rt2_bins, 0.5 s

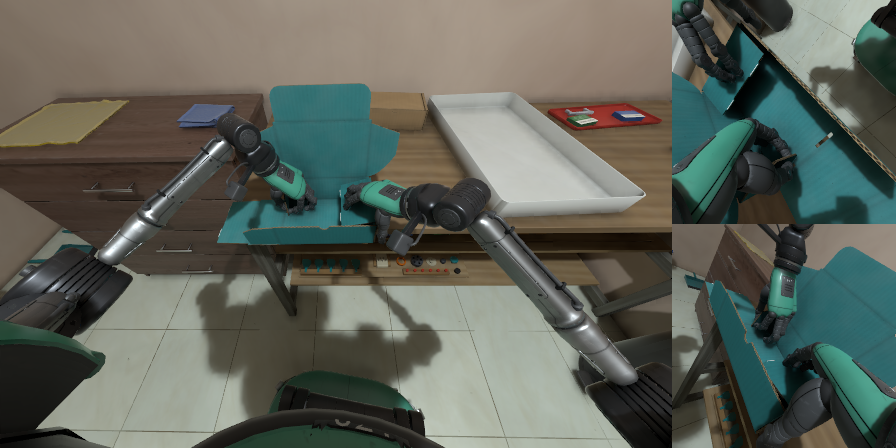R 468 14 879, 17 23 -96, 59 76 29, 96, tips 15 -12 123, 20 97 126, 4 106 126, -13 107 122, -28 104 102. L 508 216 851, 17 37 -91, -16 93 35, 22, tips 17 -47 121, 22 -63 123, 5 -104 122, -13 -108 121, -25 -86 109. Base. Head 9 43. Camera 143 13 1266, 62 12 -78, 16 -99 -3

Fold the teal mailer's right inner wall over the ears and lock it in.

0 131 125 128 128 128 141 0 128 129 129 127 129 128 128 127 128 128 128 128 128 128 128 128 128 128 128 128 128 238 128 128 128 128 128 128 128 128 128 128 128 128 128 128 128 128 128 128 128 128
